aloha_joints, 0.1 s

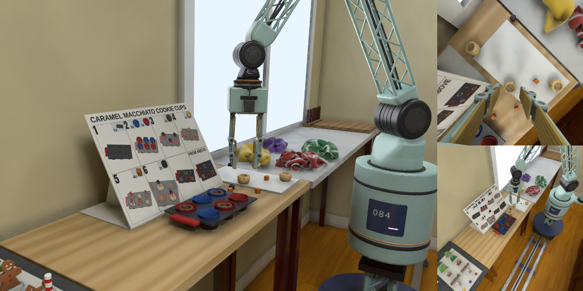R joints 45 24 125 0 32 100, 449 -412 85, 0 0 -100, -58 82 0, 55. Torso joints 13. Base. Camera 1518 131 397, -84 -50 -21, -52 85 2
[0.780, 0.410, 2.176, 0.007, 0.553, 1.738, 0.31, 0.013, 0.000, 0.000, 0.000]

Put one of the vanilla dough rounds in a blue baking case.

[0.778, 0.425, 2.180, 0.002, 0.538, 1.745, 0.31, 0.013, 0.000, 0.000, 0.000]
